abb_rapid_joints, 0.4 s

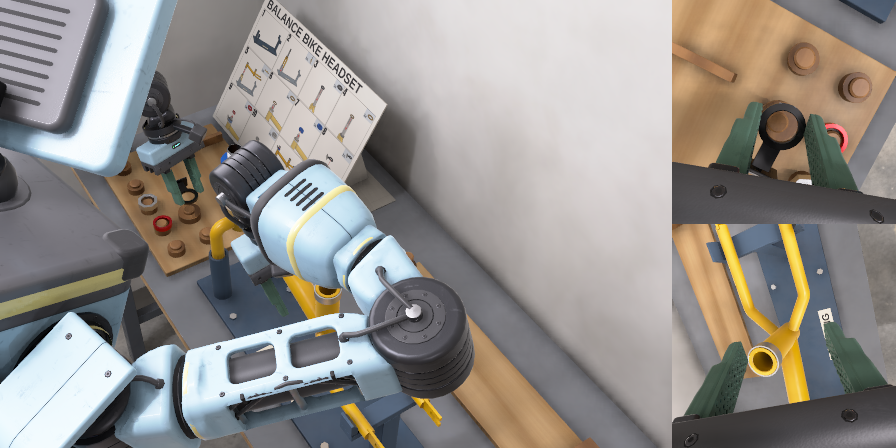R joints 135 45 -97 133 -85 101 16, 382 -219 335, 18 -27 -95, -92 31 -26, 65. L joints 90 47 -83 82 -87 65 -61, 545 252 83, 1 -35 -94, -100 1 -1, 37. Torso joints 426. Base. Camera -160 -758 1276, 51 46 -73, 68 -73 2
T_ROB_R: MoveAbsJ [135.5,45.1,-97.3,133.4,-85.3,100.9,16.2], vmax, fine, tool0;
T_ROB_R: g_MoveTo 64.8;
T_ROB_L: MoveAbsJ [89.7,46.9,-83.1,81.8,-87.3,65.0,-60.9], vmax, fine, tool0;
T_ROB_L: g_MoveTo 36.6;
Set_torso [425.9];
Set_base [0.0,0.0,0.0];

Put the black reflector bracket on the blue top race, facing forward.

T_ROB_L: MoveAbsJ [98.4,49.0,-81.2,89.9,-84.0,73.7,-54.9], vmax, fine, tool0;
T_ROB_L: g_MoveTo 27.1;
Set_base [0.1,0.1,0.0];
